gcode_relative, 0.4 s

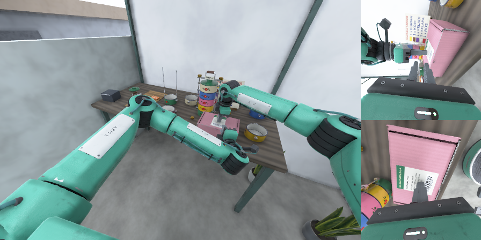R 756 -70 108, 14 5 -99, -98 -15 -14, 0. L 631 -82 143, 98 9 -16, -16 7 -98, 16. Base. Camera 141 20 537, 78 19 -60, 23 -97 0

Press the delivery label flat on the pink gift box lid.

T1 G91 G1 X-14.9 Y3.1 Z-11.8 A0.0 B0.0 C0.0 S0.1
